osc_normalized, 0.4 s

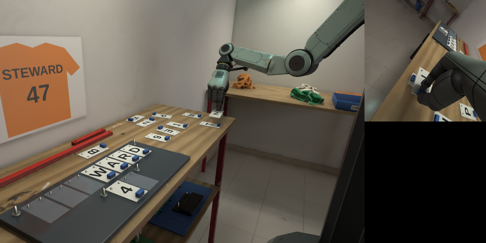R 407 -404 76, 0 -1 -100, 69 72 -1, 0, tips 19 41 148, 22 66 151, 8 54 76, -14 52 68. Base. Camera 916 589 381, -30 -89 -33, -95 30 6

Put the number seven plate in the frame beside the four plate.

[0.462, 0.535, -0.001, 0.004, 0.003, -0.463, 1.00, 0.000, 0.000, 0.000, 0.000, 0.000, 0.000, 0.000, 0.000, 0.000, 0.000, 0.000, 0.000, 0.000, 0.000, 0.000]
